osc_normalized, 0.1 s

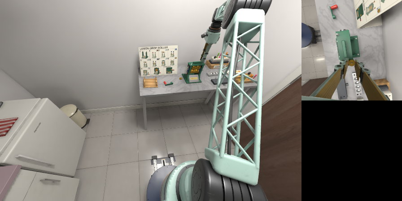R 977 -427 216, 0 0 -100, 96 -27 0, 27. Base. Camera 57 201 741, 64 -8 -76, -12 -99 0

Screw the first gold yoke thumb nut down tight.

[0.000, 0.000, 0.000, 0.000, 0.000, -0.248, 0.85, 0.000, 0.000, 0.000]
